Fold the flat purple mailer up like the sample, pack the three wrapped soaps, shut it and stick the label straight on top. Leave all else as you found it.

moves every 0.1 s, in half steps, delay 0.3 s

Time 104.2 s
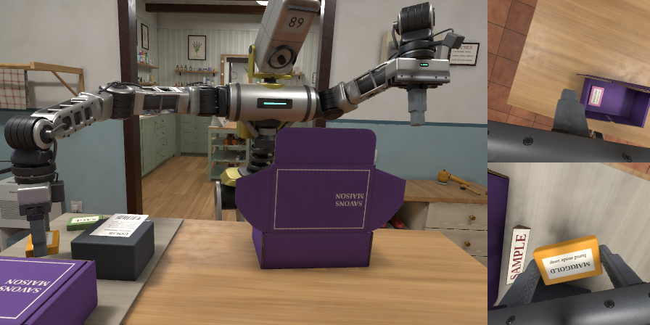C512 R406573395500600500453500588080e417506466 L591513416502597474400500492000e624473493

hold
R530468511500504500500
R565440524500508500500e470464533
R596446534498512501500e470462535
R615472541500516500500e480482524
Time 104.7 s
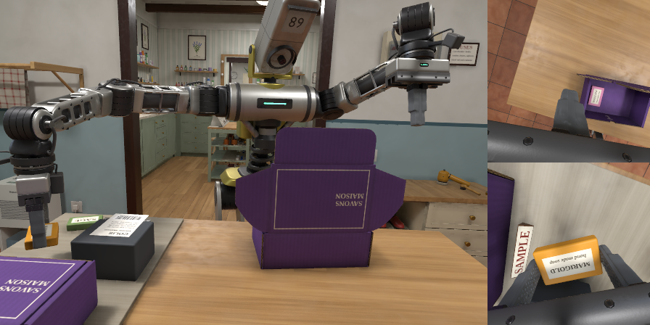C512 R408569396500600501454500589080e416505467 L591514416502597475400500492000e624473493

R622486544502516499500e490488515
R624486543502516499500
R624486543501516498500
R626486543499516498500
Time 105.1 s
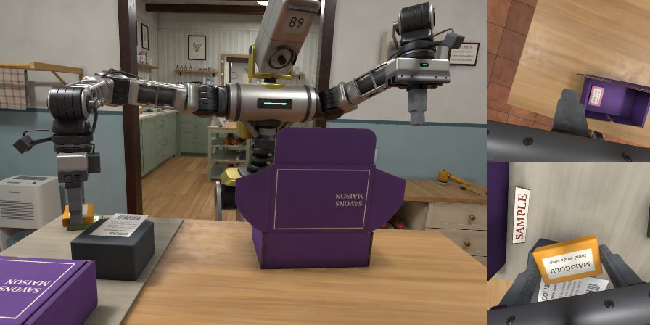C512 R428562403499600500463500593080e411499473 L591514416502597475400500492000e624473493

R626486543500516500500
R626486543502516499500
R624486545501516498500e543478461
R624486543499516498500e549476460
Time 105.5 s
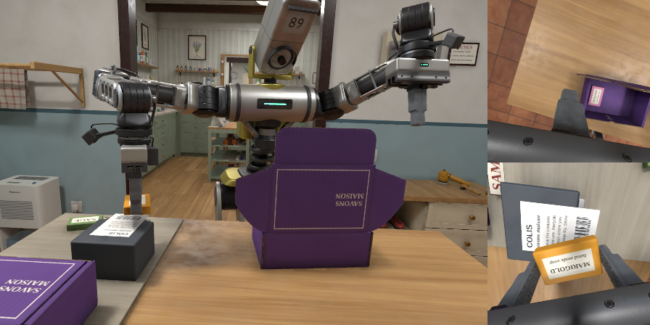C512 R458558413499600499475501597080e414497470 L591513416502597474400500492000e624473493

R625488534500514500500e562474454
R627492524502512499500
R630496512502508499500
R630500504499504498500
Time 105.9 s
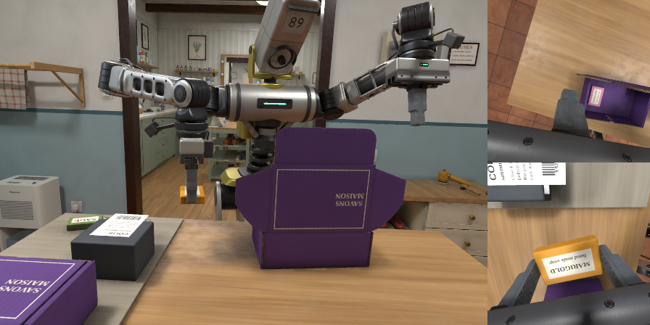C512 R485555422500600500486500599080e425492461 L591513416502597474400500492000e624473493

R631504500499504498500
R622518498e609502466
R586558497
R545600498
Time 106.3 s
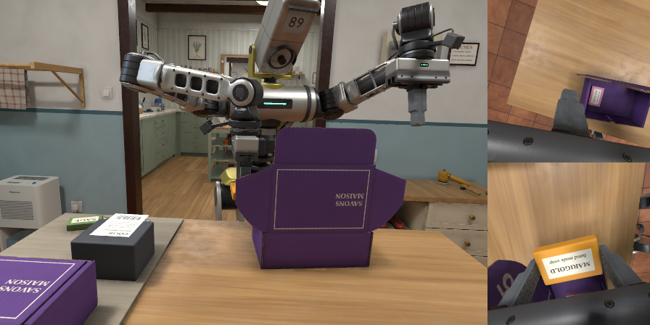C512 R509555424499600500490500600080e447490450 L591513416502597474400500492000e624473493

R516626498
R501626498
R498590499
R496550499
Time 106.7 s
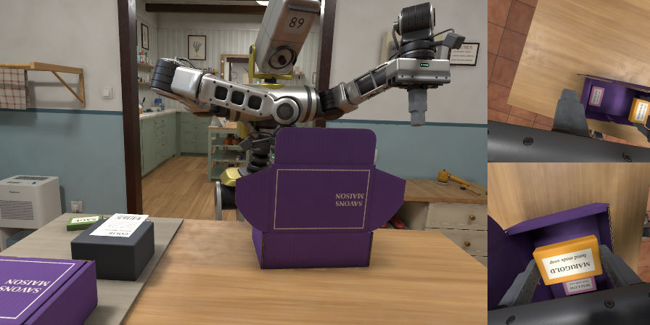C512 R526570423500600501491499600080e461499446 L591513416502597474400500492000e624473493

R496520499
R498506501
hold
hold
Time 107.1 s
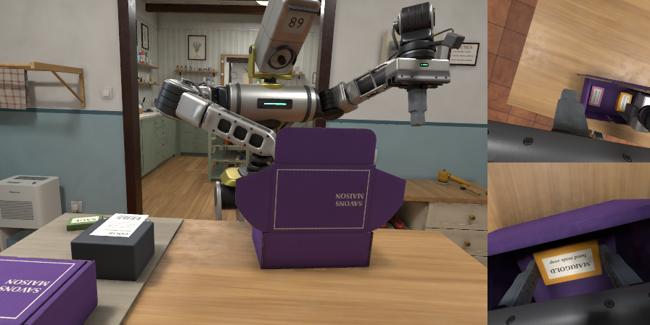C512 R526587423500600500491500600080e462506445 L591513416502597474400500492000e624473493

R500500500500500500510
R500500500500502500508
hold
R500500500500500500500
R500470500
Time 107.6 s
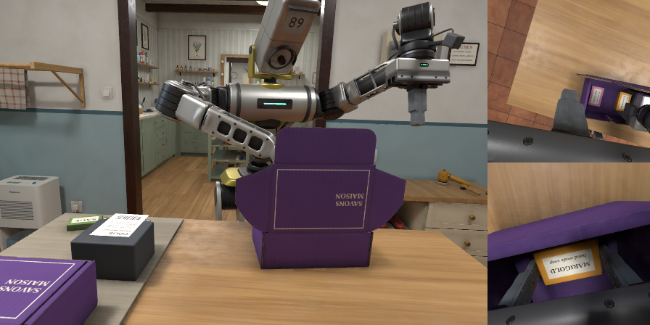C512 R526587423500600500492500600088e462506445 L591513416502597474400500492000e624473493

R500416500
R498374499e482428509
R492364502500502500500
R463390508500512500505
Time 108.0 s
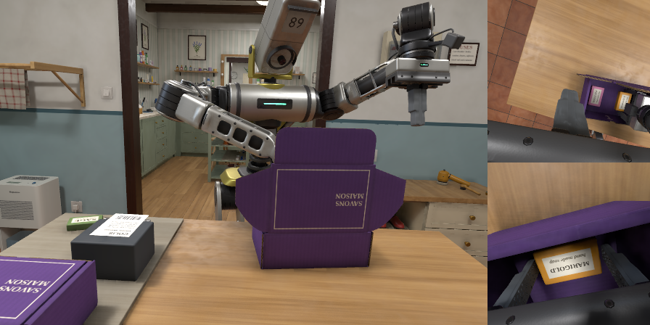C512 R526582423500600500492500600088e460502445 L591514416502597475400500492000e624473493

R417432514500526500500
R381470518502534501506
R367490522502538501500
R367500522500540500505
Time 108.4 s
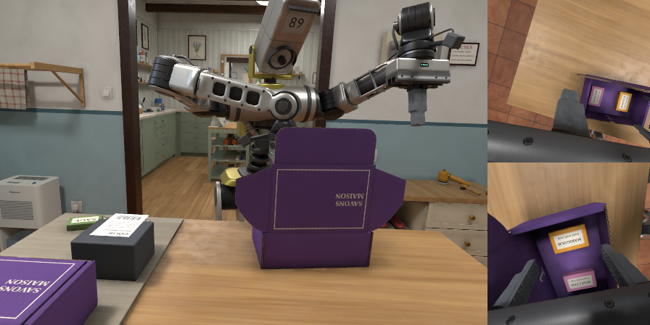C512 R520557424501600499498501600093e450489450 L592514416502597474400500492000e624473493

R365502522500542500500e388508570
R363502523502542501505
R365502522501540502500
R368510524501540502500
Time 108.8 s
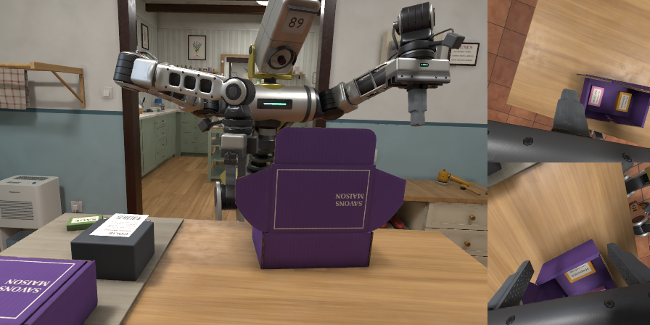C512 R492555429501600499526500596103e424490462 L591513416502597474400500492000e624473493

R367518522501540502500
R365524522501540502500
R367528522501540502500
R369532521501542502500
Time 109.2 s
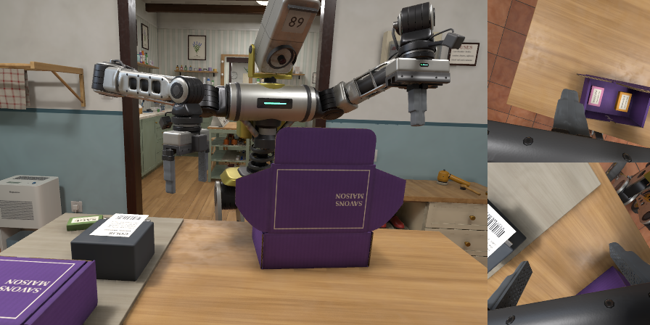C512 R463556434500600500554500584108e405498482 L591513416502597474400500492000e624473493

R369534521500542500500
R367532522500540500500e483542583
R367532522501540502500e490540571
R383544519501536502500e496530553
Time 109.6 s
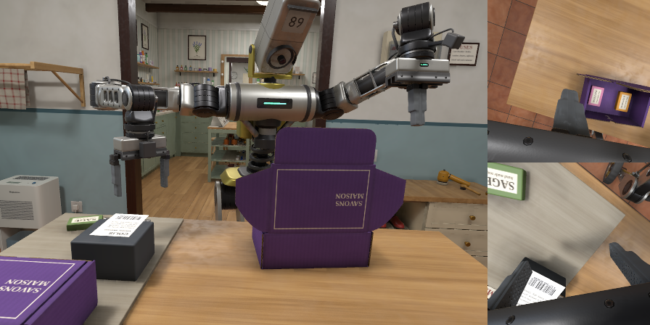C512 R435562439500600500577500564108e396508503 L591513416502597474400500492000e624473493

R403566516502530501500e499518534
R435564512501520502500
R470532504
R494506500
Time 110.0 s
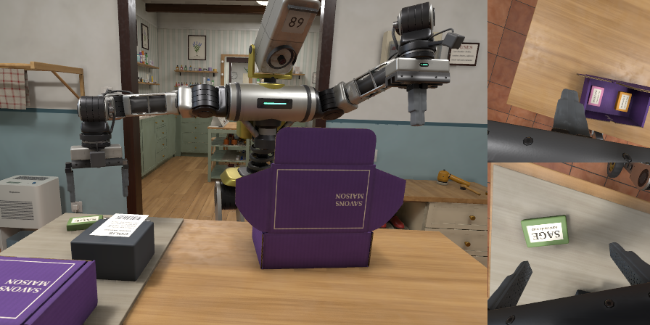C512 R406573444501600500593499538108e395515515 L591513416502597474400500492000e624473493

hold
R502500499500500500500
R500508500
R500520500500502500500
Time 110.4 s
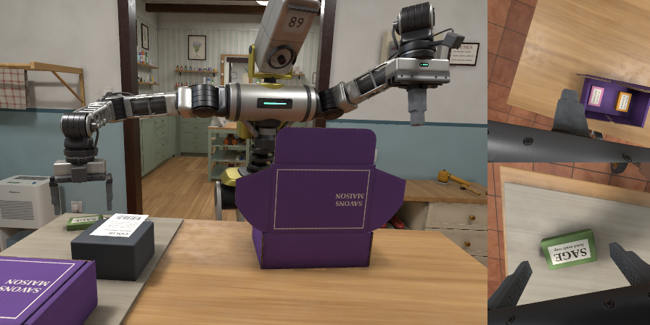C512 R402577444500600500594500534108e395515516 L591513416502597474400500492000e624473493

R500530500
R501534502
R501528502
R500520500
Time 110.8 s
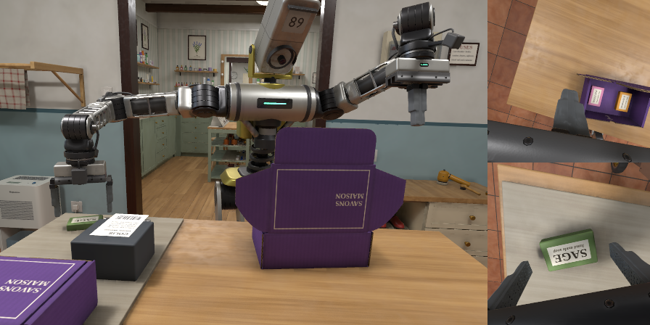C512 R402581444500600500594500533108e395515515 L591513416502597474400500492000e624473493

R500510500
hold
R500500500
R500500500500500500468
